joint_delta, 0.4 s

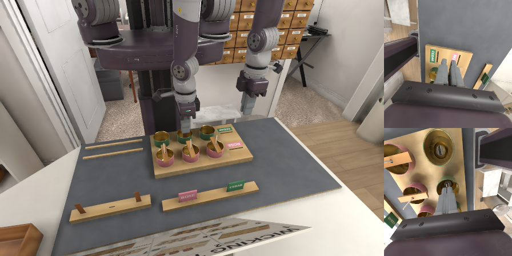R joints -49 47 22 114 -1 -2 -40, 261 38 78, 0 0 -100, -100 1 0, 0. L joints 12 19 38 122 10 2 -112, 299 240 155, -1 -1 -100, 100 -1 -1, 10. Torso joints 896. Base. Camera 796 -77 513, -76 20 -62, 24 97 1

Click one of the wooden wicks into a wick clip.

R499499501502489496512517 L500500500500500500500501 B500500500
